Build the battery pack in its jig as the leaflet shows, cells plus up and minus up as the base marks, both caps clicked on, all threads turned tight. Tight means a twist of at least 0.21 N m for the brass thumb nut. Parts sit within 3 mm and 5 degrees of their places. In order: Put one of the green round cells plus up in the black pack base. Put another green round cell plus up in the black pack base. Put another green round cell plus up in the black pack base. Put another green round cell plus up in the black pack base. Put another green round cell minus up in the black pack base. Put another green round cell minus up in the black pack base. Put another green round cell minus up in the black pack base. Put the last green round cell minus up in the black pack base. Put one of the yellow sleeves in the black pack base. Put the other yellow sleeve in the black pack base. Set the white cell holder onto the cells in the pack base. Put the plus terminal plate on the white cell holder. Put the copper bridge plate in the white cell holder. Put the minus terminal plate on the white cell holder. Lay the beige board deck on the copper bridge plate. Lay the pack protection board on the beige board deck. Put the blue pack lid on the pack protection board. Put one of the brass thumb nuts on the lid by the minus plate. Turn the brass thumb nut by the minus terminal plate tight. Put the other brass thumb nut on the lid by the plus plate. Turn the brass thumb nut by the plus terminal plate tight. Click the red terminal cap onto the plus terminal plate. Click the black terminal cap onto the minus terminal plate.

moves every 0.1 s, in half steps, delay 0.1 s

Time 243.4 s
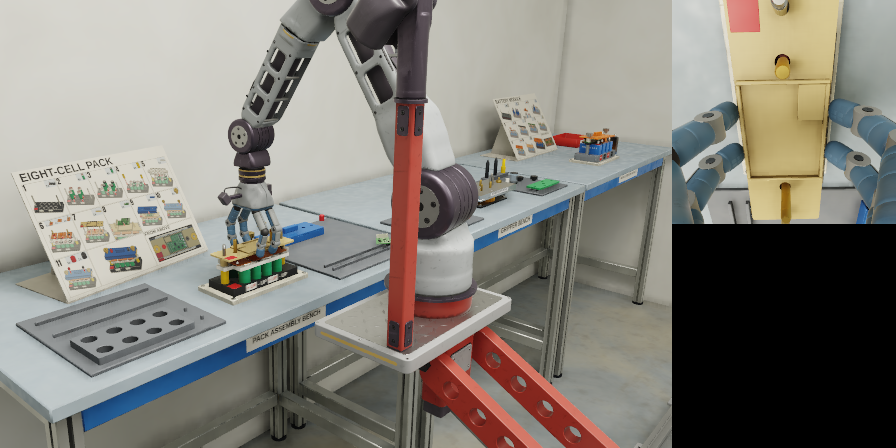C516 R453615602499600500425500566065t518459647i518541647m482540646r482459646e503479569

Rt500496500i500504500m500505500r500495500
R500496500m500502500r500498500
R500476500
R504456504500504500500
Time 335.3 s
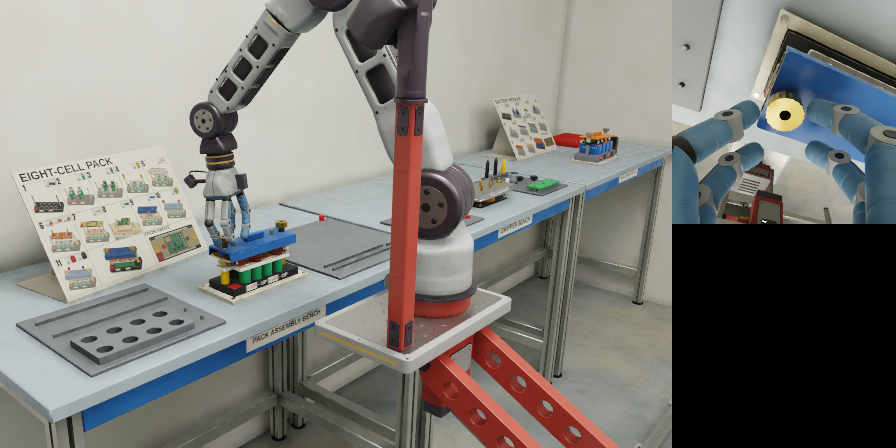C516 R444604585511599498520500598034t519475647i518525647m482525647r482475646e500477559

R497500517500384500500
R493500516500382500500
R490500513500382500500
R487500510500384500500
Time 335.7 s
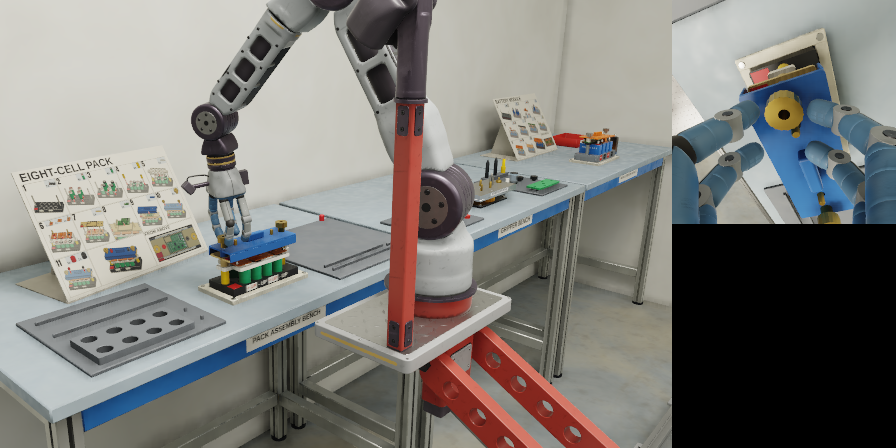C516 R444604589508599506440500580034t519475647i518525647m482525647r482475646e501477559

R486500508500384500500
R483500506499384499500
R482500501499384499500
R482500499499384501500
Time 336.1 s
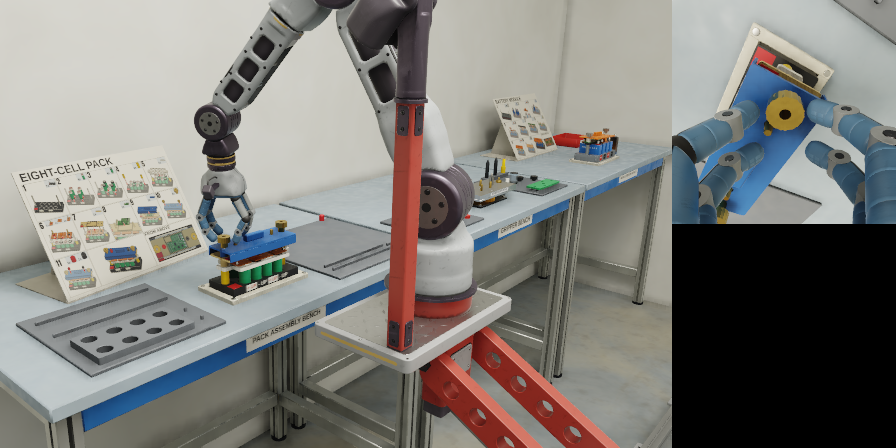C516 R440604591501599511400500509034t519475647i518525647m482525647r482475646e502476558

R486500494499384501500
R487500493500386500500
R487500490500390500500t500503500i500497500m500496500r500502500
R490500487500392500500t500505500i500495500m500494500r500505500
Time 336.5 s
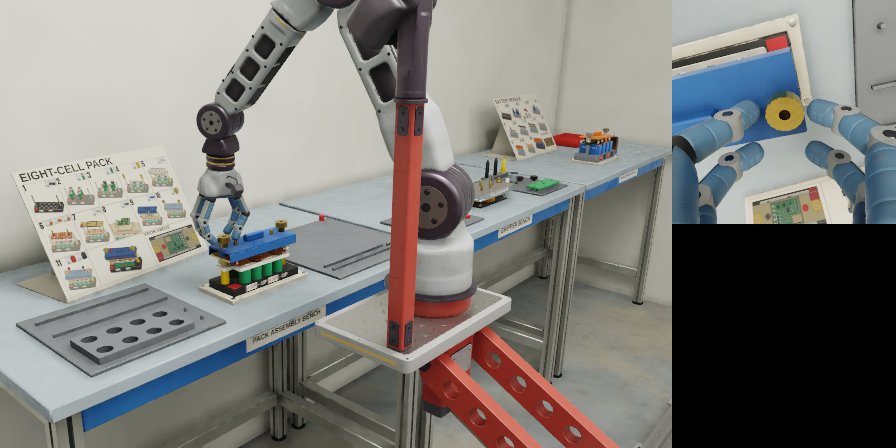C516 R437604590493599508426500433034t519475647i518525647m482525647r482475646e503476558

R493500487500398500500t500505500i500495500
R497500489499412501500t500505500i500495500m500494500r500505500
R499500493497446500500t500505500i500495500r500505500
R500500500500502500500t500504498i500492497m500493497r500506498
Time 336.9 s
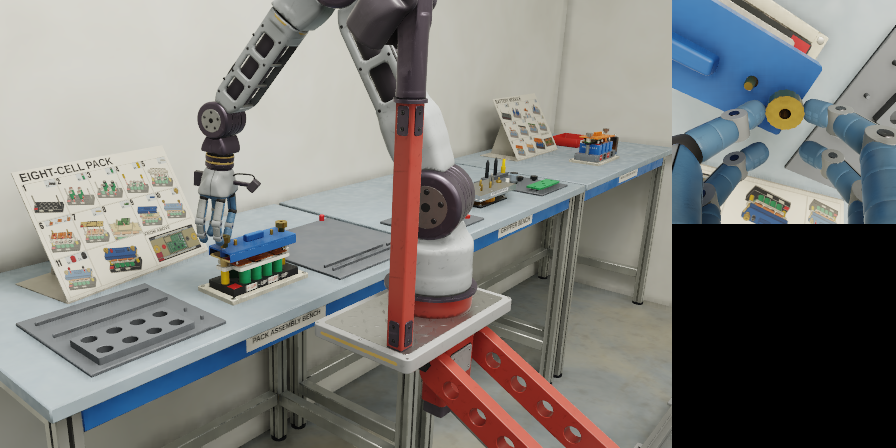C516 R435604587490599502488500401025t519480647i518521647m482519647r482480646e503476559

R501500507501552499500t500510496i500483494m500485494r500514495
R506500511500584500500t500513494i500479491m500482491r500517492
R507500513500600500500t500512495i500481492m500487494r500513494
R510498513500608500500t500513495i500480492m500492497r500508497
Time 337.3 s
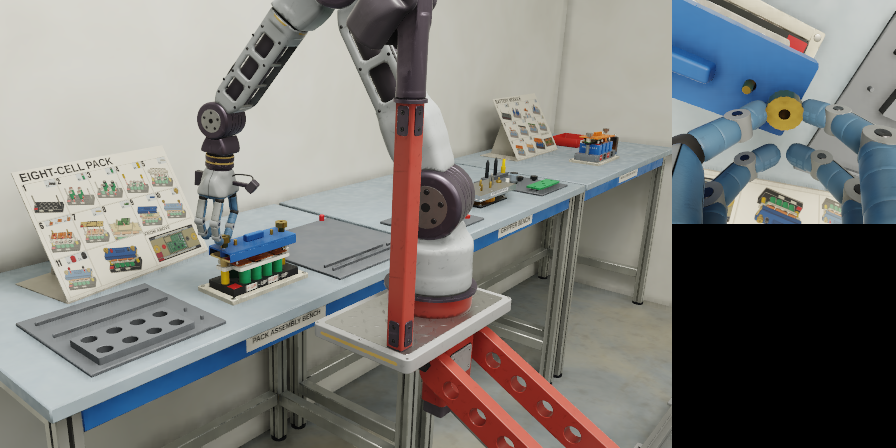C516 R435604588491599504464500407021t519482646i518519646m482506642r482492642e503476559

R513500510501612499500t500512496i500481493m500495499r500505499
R514498509501614499500
R517498506501616499500t500511496i500483494m500496498r500504498
R518500501500616500500t500510497i500485495m500497499r500503499
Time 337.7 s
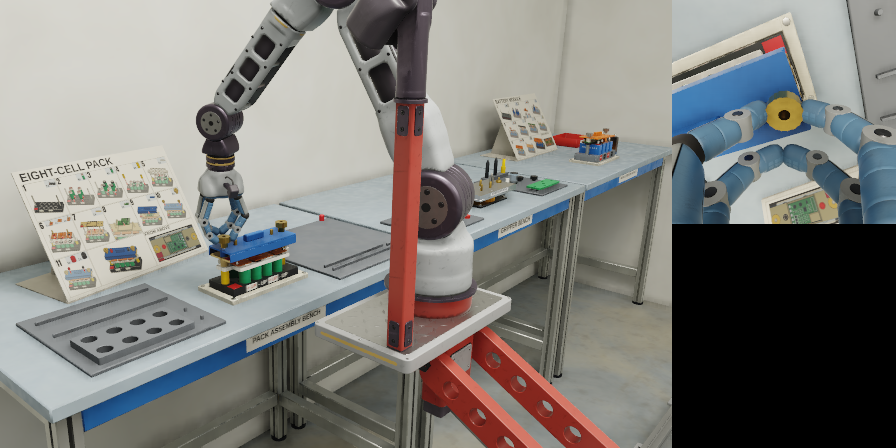C516 R438604590496599510408500460021t519482646i518519646m482505642r482493643e502476558

R517500497501616501500t500508498i500486496m500499500r500501500
R517498494501618499500t500507497i500488496m500501500r500499500
R514498492501618499500t500506498i500490497m500502501r500498501
R511500489500616500500t500504498i500492497m500504501r500496501
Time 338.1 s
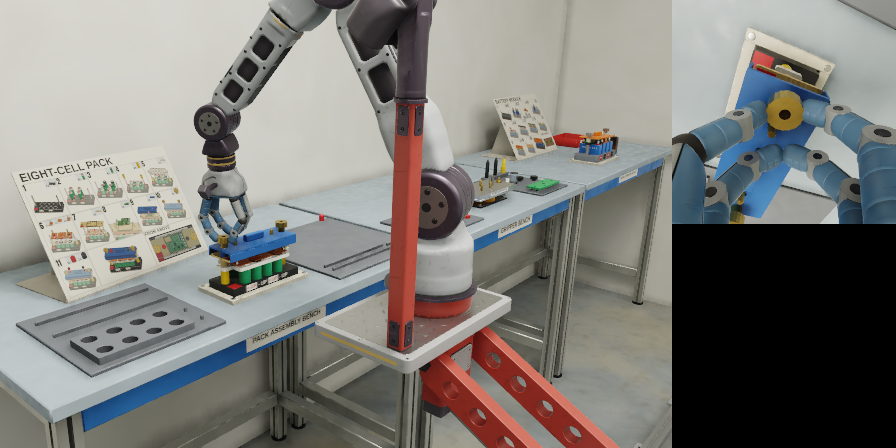C516 R442604590505599510409500541021t518483647i518520647m482506643r482492643e502476558

R510500484501616501500i500492498m500504502
R507500484500616500500r500497501
R503500483500616500500t500506498i500490497m500500501r500500501
R500500483500618500500t500507498i500487496m500496499r500503499
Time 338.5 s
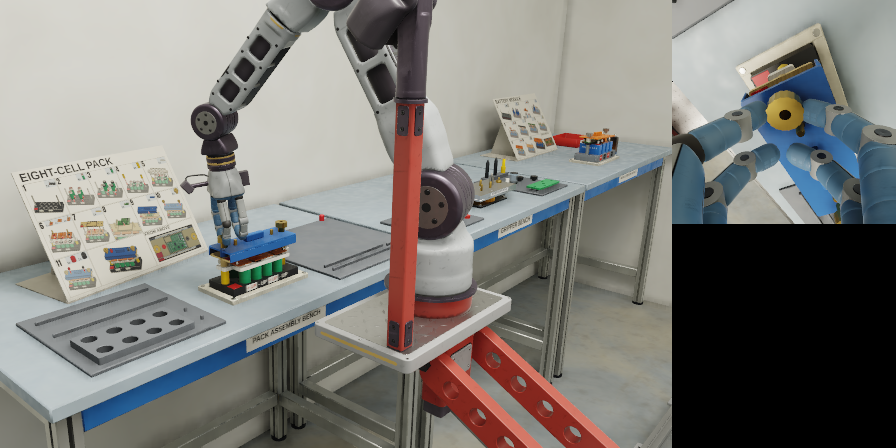C516 R444604587510599503470500595022t518482646i518520647m482510644r482488644e501477559

R496500484501618499500m500496498
R493500484500616500500i499488496m500498499
R489500486500616500500t500506498i499490497m500501500r500499500
R487500487500616500500t501505499i499491497m500503501r500498501
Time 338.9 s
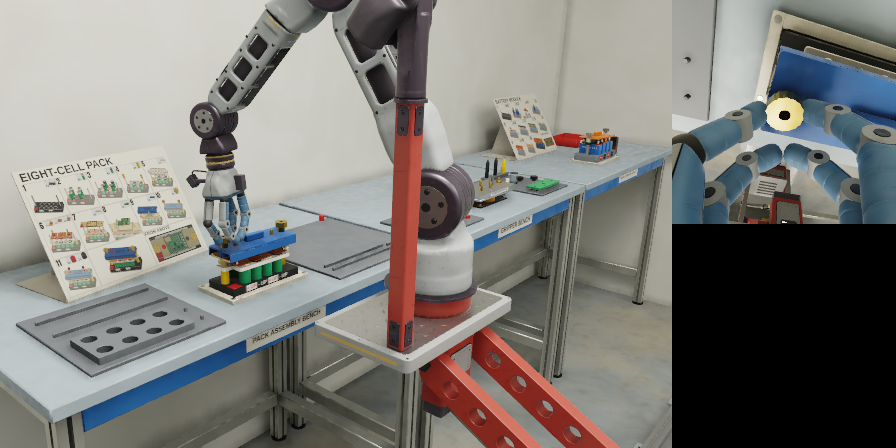C516 R443604584509599495551500586021t518482646i518520647m482507643r482491643e500477560

R486500491501614499500t501504498i499492497m500503501r500497501
R484500496503610500500t500504499i499492497m500503501r500497501
R484500499501604501500t500503499i499495498m500501500r500499500
R486500500500588500500t500501500i500499500m500499500r500501500
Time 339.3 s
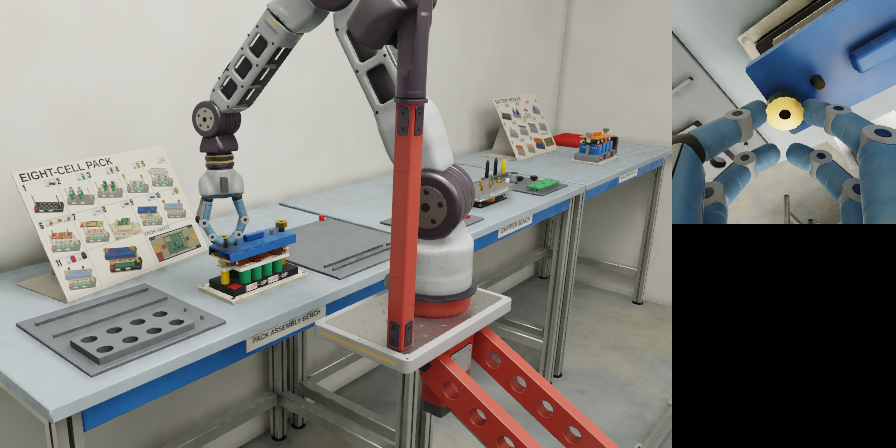C516 R440605582503599490598499522022t519482646i518520647m482509644r482489644e501477560

R490500501500568500500t500499500i500500501
R494500503500538500500i500501500m500499500r500501500
Rt500499500m500501500r500499500
R500500500t500499500i500501500m500502500r500498500
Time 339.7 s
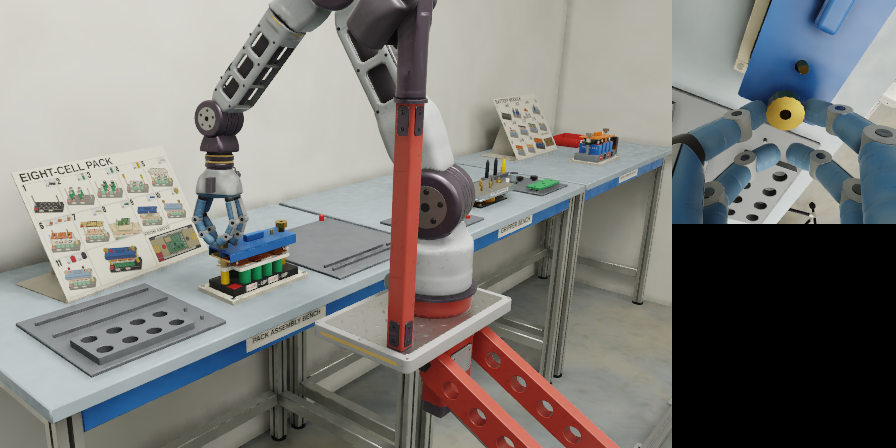C516 R438604582497599490596500473025t518481647i518522648m482509644r482489644e502477560

Rt500496500i500503500m500504500r500496500
Rt500494500i500506499m500512501r500490501
Ri500504499m500513502r500489502
Ri500501499m500511502r500491502
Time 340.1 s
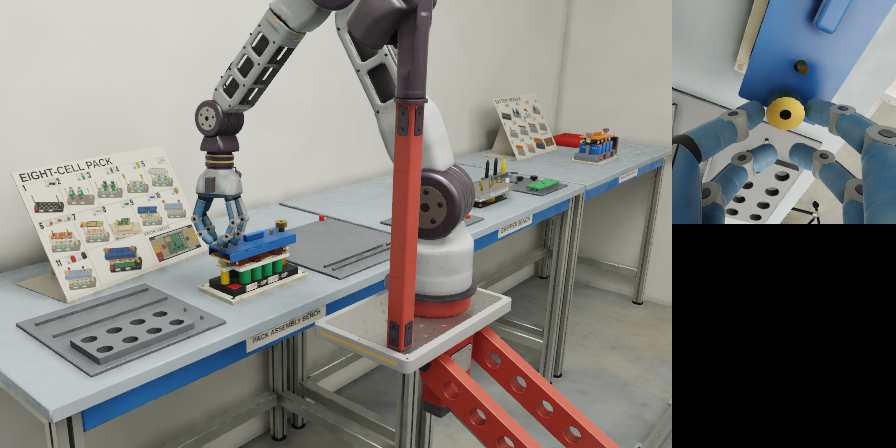C516 R438604582497599490596500472031t518478647i518524647m482513644r482485644e502477560

Ri500499500m500507501r500494501
hold
hold
hold
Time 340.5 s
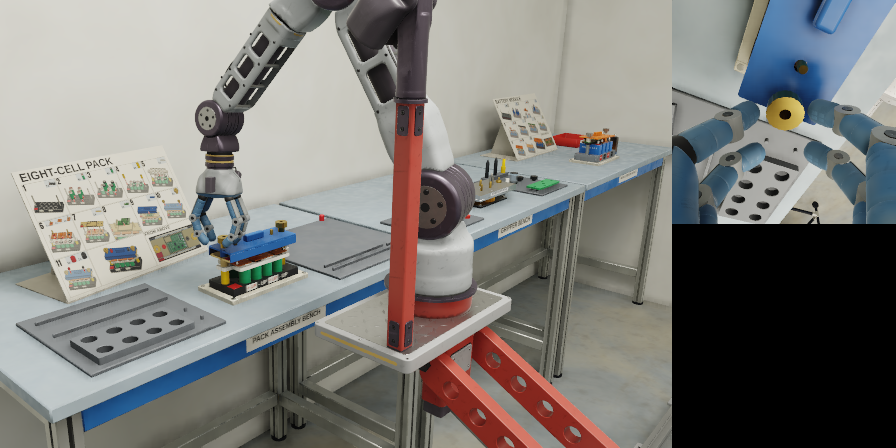C516 R438604582497599490596500473035t518475647i518526647m482524646r482476646e502477560

R504500499500472500500
R508500497500442500500
R511500497500418500500
R514500500500402500500
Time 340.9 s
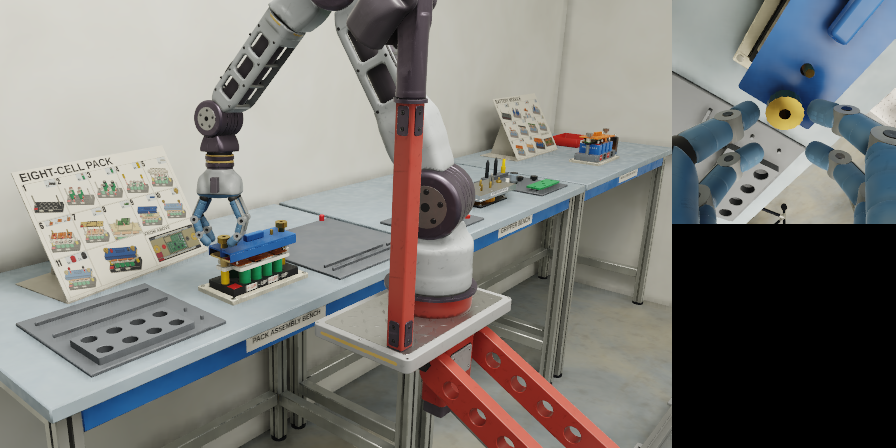C516 R439604581500599490600500499034t518475647i518525647m482525646r482475646e502477560

R516500504500392500500
R514500509500386500500
R513500510500384500500
R510500513499384499500
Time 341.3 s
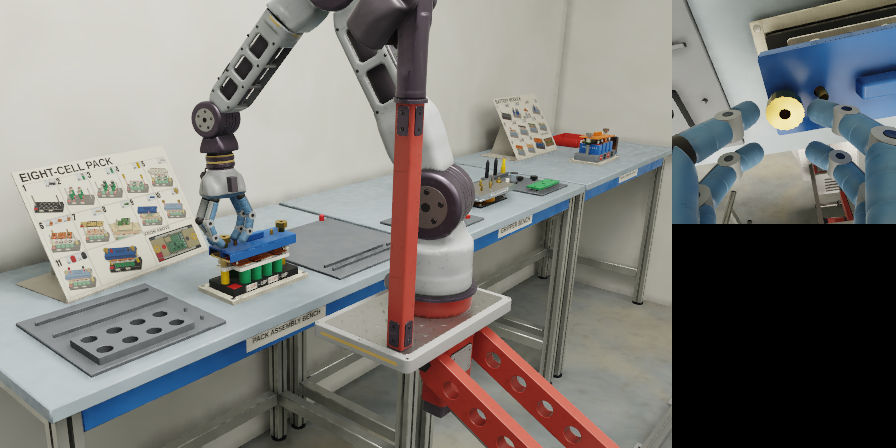C516 R443604583507599493572500570034t518475647i518525647m482525646r482475646e501477560

R508500514499384499500
R506500517500384500500
R503500517499384501500
R497500517500384500500
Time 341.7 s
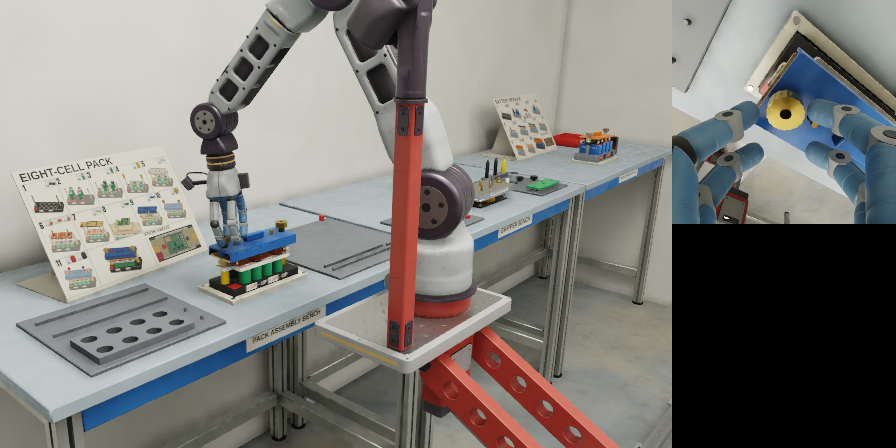C516 R444604586510599501496499600034t518475647i518525647m482525646r482475646e501477559

R494500517500384500500
R491500514500384500500
R487500513499384499500
R486500508499384499500
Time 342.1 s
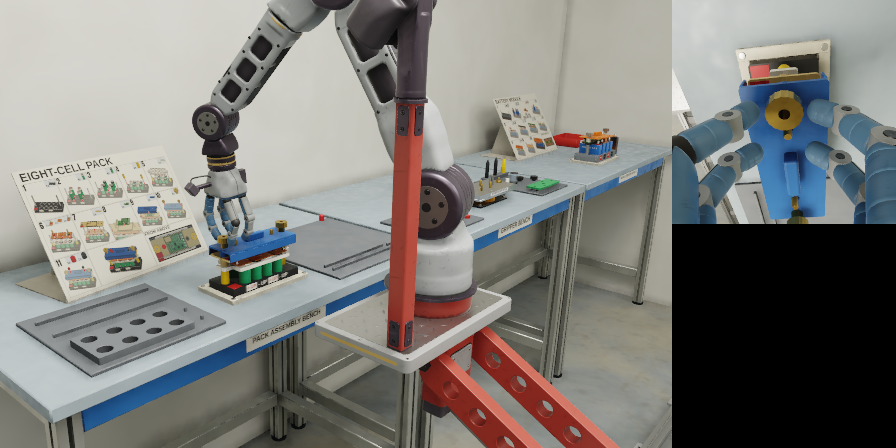C516 R443604589507599508423500564034t518475647i518525647m482525646r482475646e501477558

R484500507500384500500
R486500503500384500500
R483500500500382500500
R483500497499384501500
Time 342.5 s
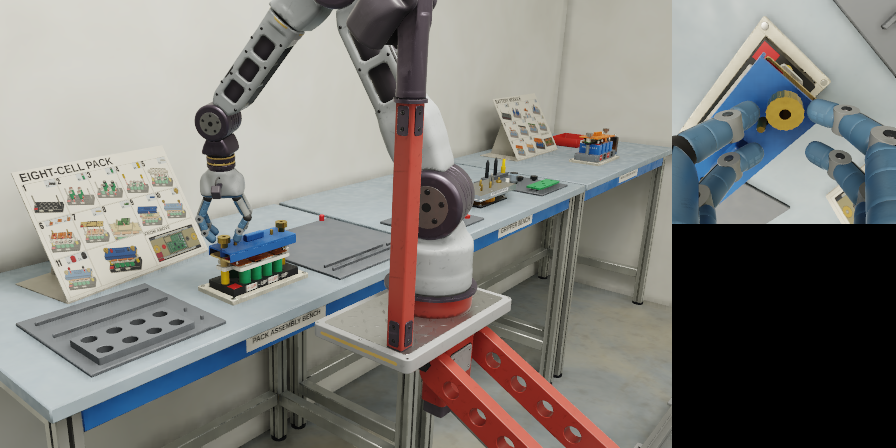C516 R439604591499599511401500486034t518475647i518525647m482525646r482475646e502476558

R484500493499386501500
R487500490500388500500t500502500i500498500
R490500487500390500500t500505500i500495500m500496501r500504501
R493500487500394500500t500505500i500495500
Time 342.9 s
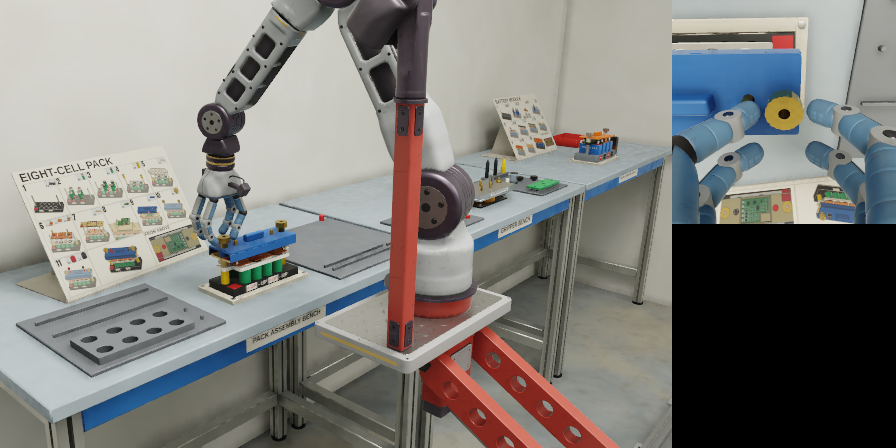C516 R436604589491599506442500419033t518476647i518525647m482525646r482475646e503476558

R496500487500408500500t500505500i500495500m500496500r500504500
R497500489500428500500t500505500i500495500m500494500r500506500
R500500497500478500500t500505498i500492497m500491497r500509497
R500500506500534500500t500513494i500480492m500480492r500519492
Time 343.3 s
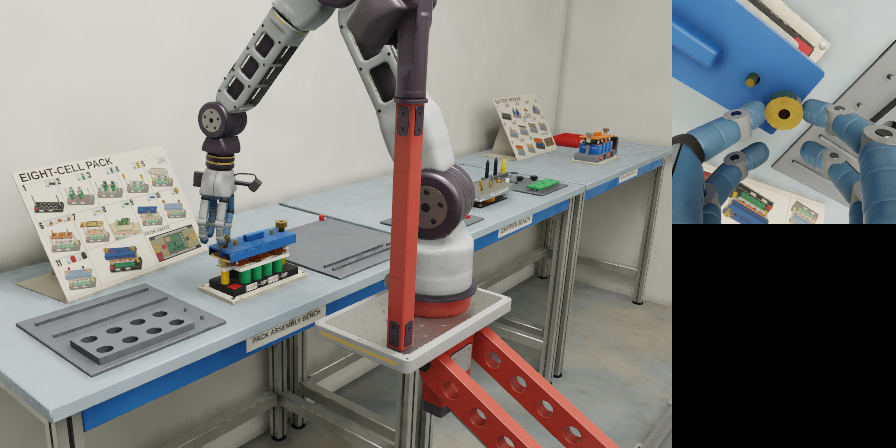C516 R435604586489599501497501400023t518481647i518520647m482519647r482481647e503476559

R503500511500576500500t500519491i500471486m500474487r500526487
R506500514500596500500t500516493i500475489m500482492r500518492
R508498514500604500500t500517494i500474489r500511496
R511498511500608500500t500515494i500477490m500492497r500508497
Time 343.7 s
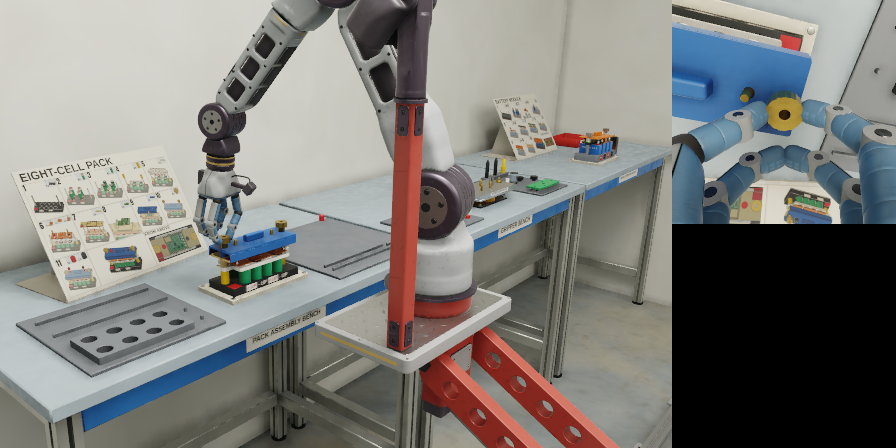C516 R436605589491599506445500416020t518483646i518519646m482506641r482494641e503476559

R514498509500612500500t500514495i500478491m500493497r500507497
R516498507501616499500t500512495i500481493m500495498r500505498
R517500503501618499500t500511496i500483494m500497499r500503499
R517500500500618500500t500509497i500484495m500498500r500501500
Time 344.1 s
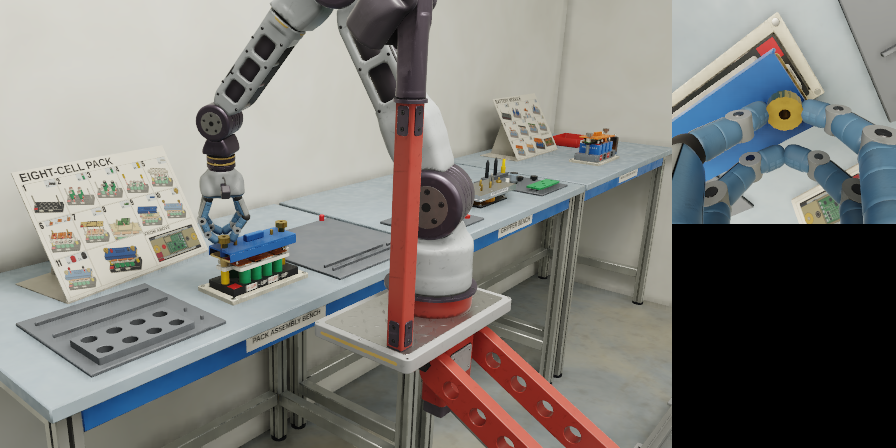C516 R439605591498599511402500482020t518483646i518519646m482506642r482494642e503476558

R516498496500616500500i500485495m500499500
R516500493500616500500t500508497i500486495m500501500r500499500
R514500489500616500500t500507497i500488496m500501500r500498500
R511500486500618500500t501506498i500489497m500502501r500498501
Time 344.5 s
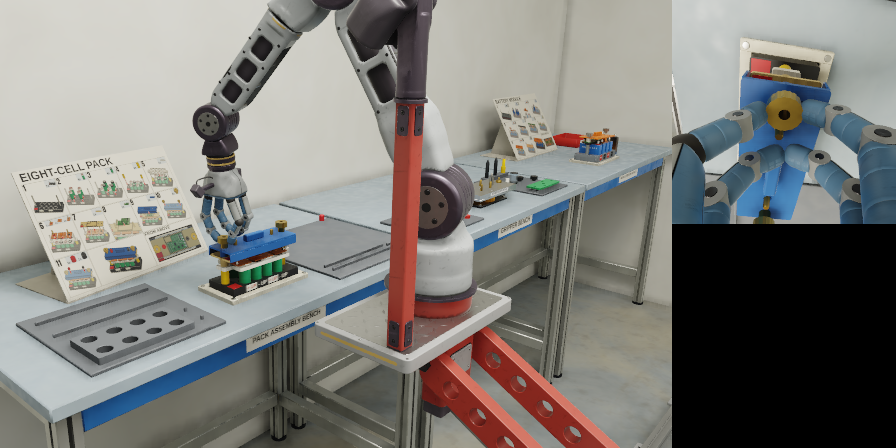C516 R443605589506599508421500561021t518482646i518519647m482507643r482493643e501476558

R507500484501618499500r500498501
R506500483500616500500t501507497i500488496m500500501r500500501
R501500482500616500500t500507498r500501500
R497500483500616500500r500501500
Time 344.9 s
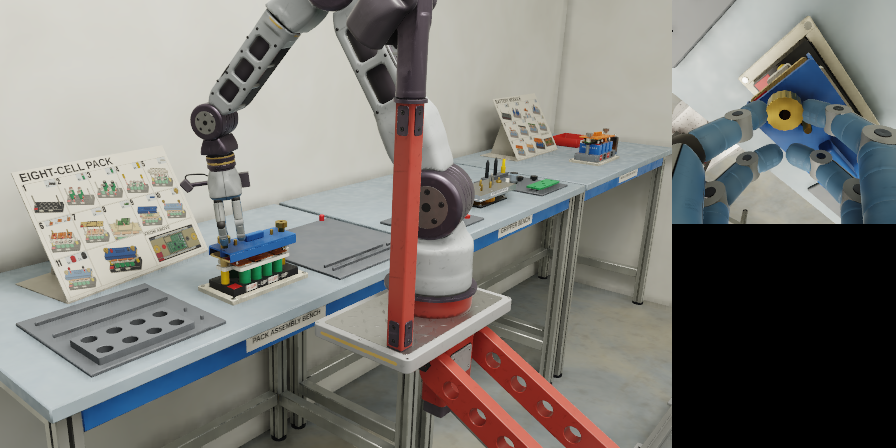C516 R444605586510599501492500600021t519482646i518520647m482509644r482491644e501477559

R493500484500616500500t500506498i500489496m500501500r500499500
R492498486500616500500t500505498i500490497m500502500
R487500487500616500500t500504499i500491498m500503501r500497501
R484500490500616500500m500503501r500497501
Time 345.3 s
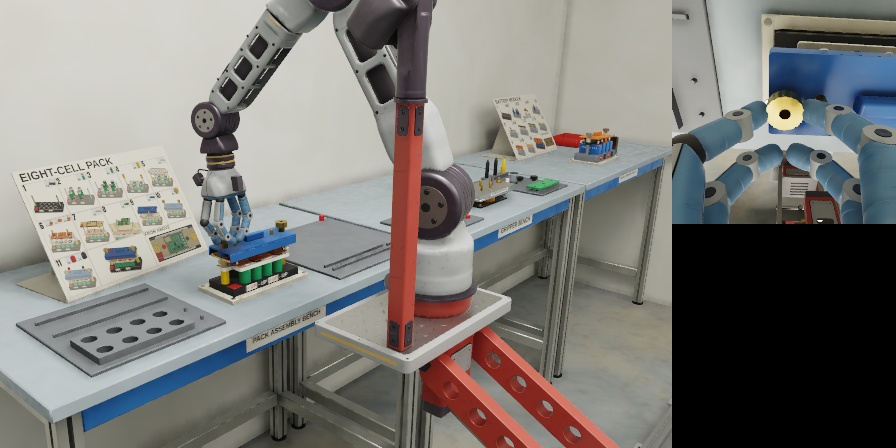C516 R443605583508599493569500573022t518482646i518520647m482509644r482491644e501477560

R484500493500614500500t500505498i500490497m500501500r500499500
R484500496500608500500t500504499i500491497
R486500500501594499500t500502500i500496499
R489500500501578499500t500499500i500501500
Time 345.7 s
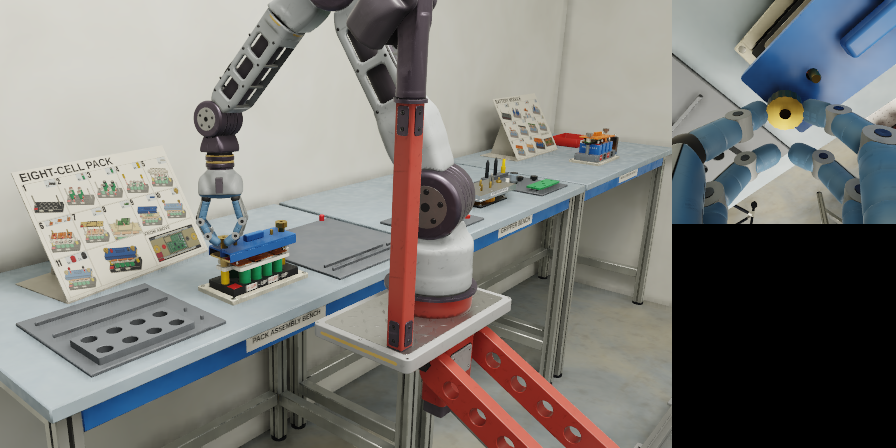C516 R439605581500599489600500502022t518482647i518520647m482511644r482489644e501477560

R493500501500548500500m500501500r500499500
R497500500501520501500i500501500
Rt500499500i500501500m500502501r500498501
R501500499500500500500t500498500i500502500m500503501r500497501
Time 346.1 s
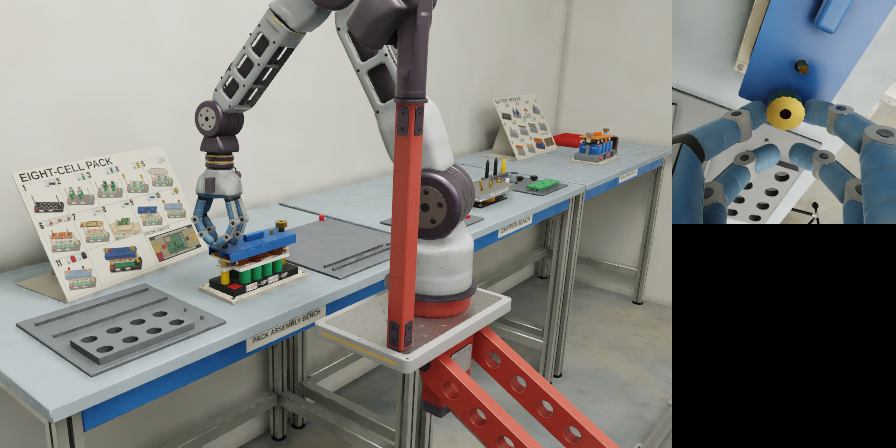C516 R438605582497600491596500473025t518481647i518522647m482511644r482489644e502477560

Rt500494500i500506500m500509501r500491501
R500500500i500505499m500511501r500490501
Ri500502499m500510501r500490501
Ri500499499r500493501
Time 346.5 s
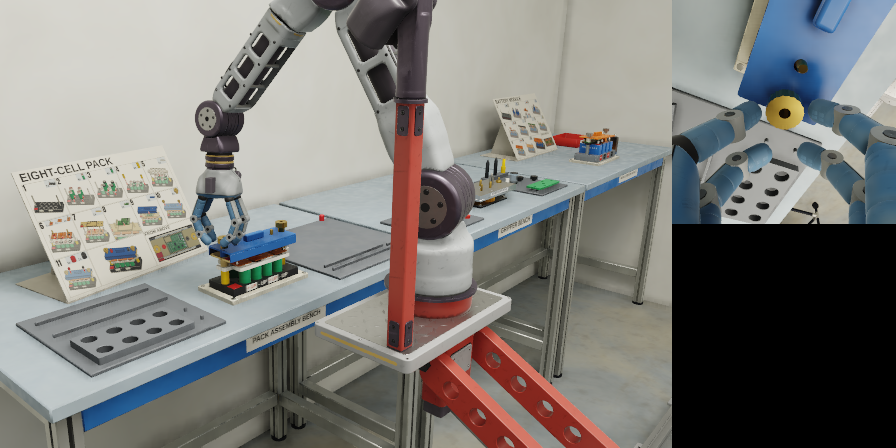C516 R438605582497599490596500473035t518476647i518527647m482520645r482481645e502477560

Rm500504501r500496501
Ri500499500
hold
hold
R504502499500472500500
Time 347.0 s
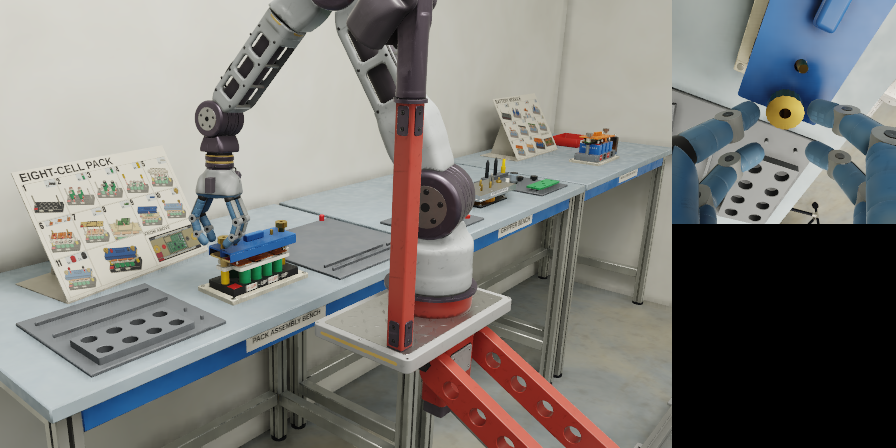C516 R438605582497599490596500473034t518475647i518525646m482525646r482476646e502477560

R508502500497442500500
R511502500497418500500
R513500501499404501500
R514500503500392500500
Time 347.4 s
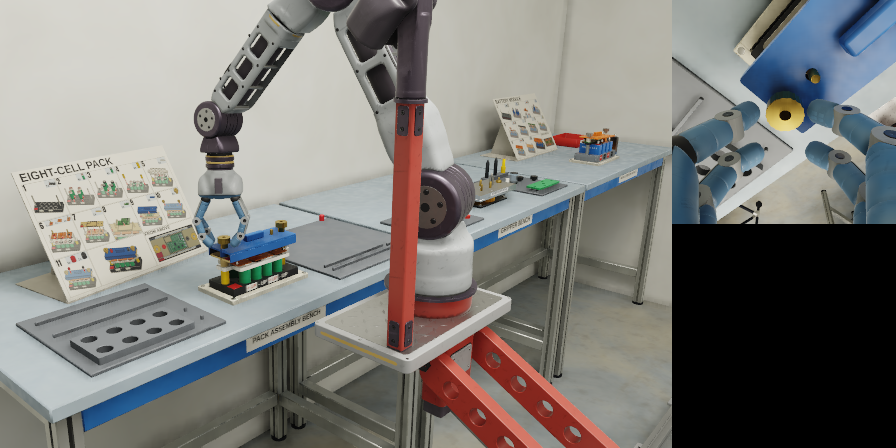C516 R440605581502599489599500516034t518475647i518525646m482525646r482476646e501477560

R514500509500386500500
R514500511499384501500
R513500513499384501500
R508500514500384500500
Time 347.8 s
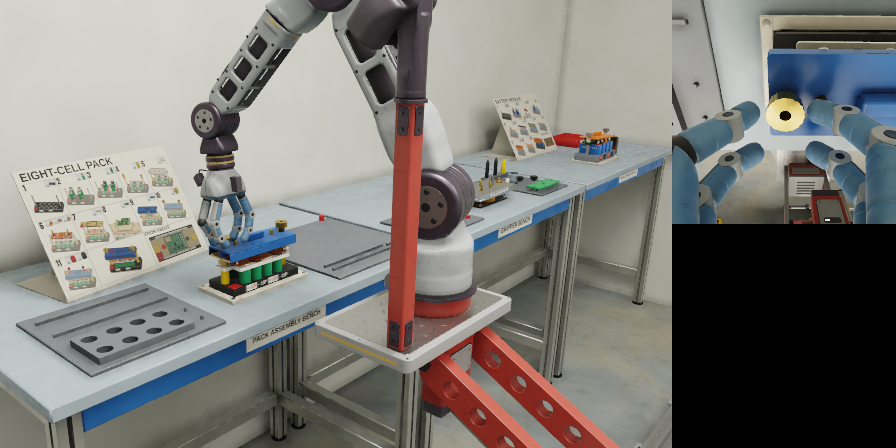C516 R443605583509599493556501583034t518475647i518525646m482525646r482476646e500477560

R504500516500384500500
R500500517499384501500
R497500517499384501500
R494500517499384501500
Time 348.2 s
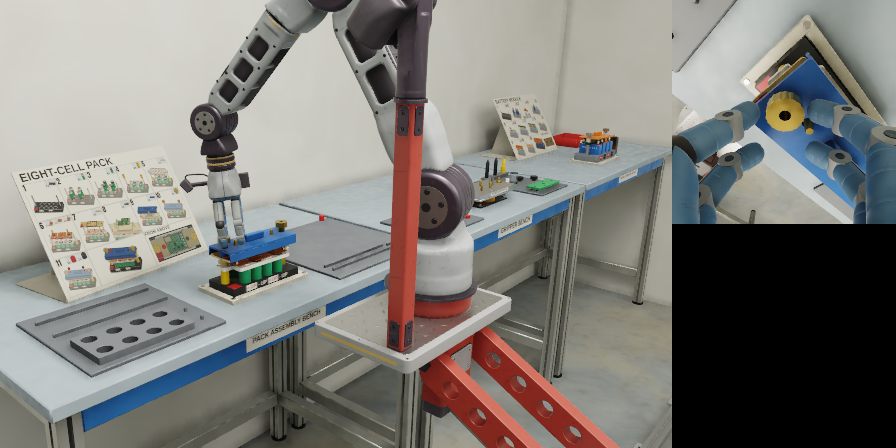C516 R444605587510599502476501597034t518475647i518525646m482525646r482476646e500477559

R491500514500384500500
R489500511501384501500
R486500508499382501500
R484500507499382501500
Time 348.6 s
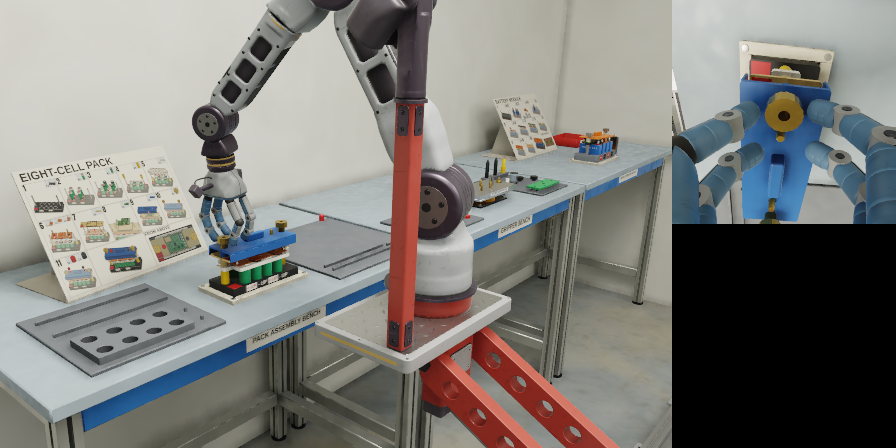C516 R442605590505599509412500547034t518475647i518525646m482525646r482476646e501477559

R483500503500384500500
R484498499501384501500
R483500497499384501500
R486500494499386501500
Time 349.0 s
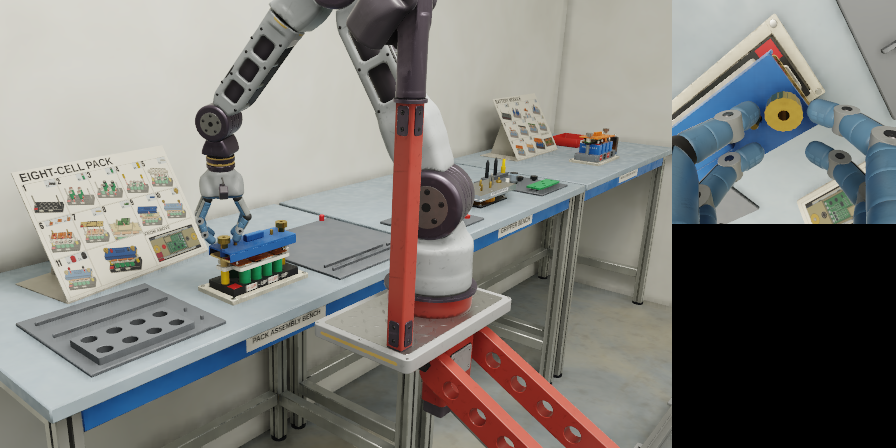C516 R438605590496599510406500466034t518475647i518525646m482525646r482476646e502476558

R487502490500388500500t500502500i500499500m500499500
R489500489500390500500t500505500i500495500m500495500r500504500
R492500489499396501500
R496500487499408501500t500505500i500495500m500495500
